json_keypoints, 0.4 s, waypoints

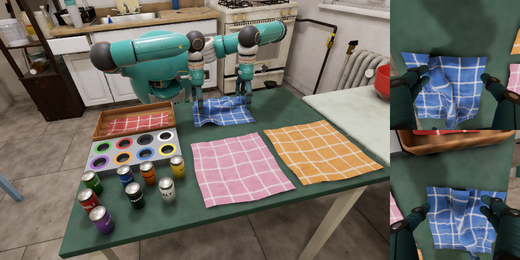R 434 113 62, 5 -1 -100, -100 8 -5, 95, tips 0 -56 146, 12 56 147, -12 56 146. L 451 300 62, 5 -1 -100, 99 -13 5, 98, tips 0 58 145, 12 -57 147, -12 -57 147. Base. Camera 1131 -19 480, -78 12 -61, 20 98 -6
{"right": {"points": [427.9, 114.2, 181.9, 491.2, 108.9, 64.9, 376.4, 117.7, 59.2], "thumb": [0.0, -56.4, 145.6], "index": [11.5, 56.2, 146.5], "middle": [-11.5, 55.8, 146.4]}, "left": {"points": [444.3, 301.0, 181.6, 509.2, 292.5, 65.0, 392.5, 307.6, 58.6], "thumb": [0.0, 58.0, 145.2], "index": [11.5, -57.0, 146.6], "middle": [-11.5, -56.8, 146.7]}, "base": [0.0, 0.0, 0.000]}

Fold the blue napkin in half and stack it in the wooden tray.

{"right": {"points": [483.3, 108.9, 184.4, 552.0, 101.7, 70.5, 437.4, 112.9, 59.4], "thumb": [0.0, -56.7, 145.0], "index": [11.5, 55.9, 146.6], "middle": [-11.5, 55.6, 146.4]}, "left": {"points": [502.6, 289.4, 182.0, 572.5, 281.6, 68.4, 455.8, 294.2, 56.9], "thumb": [0.0, 58.2, 146.0], "index": [11.5, -57.4, 146.6], "middle": [-11.5, -56.7, 146.5]}, "base": [0.0, 0.1, 0.000]}
